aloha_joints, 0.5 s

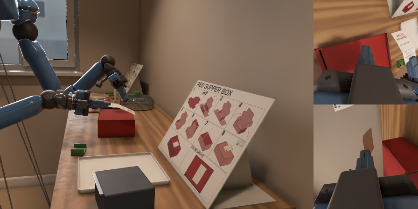R joints -20 -24 134 -35 -30 123, 490 -139 147, 99 4 -9, -9 0 -100, 0. L joints -8 19 116 30 -101 7, 567 36 142, 39 -56 -73, -37 -82 43, 0. Torso joints 636. Base. Camera 527 -1199 359, 15 97 -19, 99 -14 4
[-0.137, 0.327, 2.025, 0.532, -1.758, 0.120, 0.00, -0.341, -0.414, 2.337, -0.613, -0.529, 2.144, 0.00, 0.636, 0.000, 0.000, 0.000]

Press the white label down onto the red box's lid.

[-0.226, 0.394, 1.907, 0.554, -1.763, 0.149, 0.00, -0.800, -0.302, 2.142, -1.290, -0.821, 2.753, 0.00, 0.636, 0.000, 0.000, 0.000]
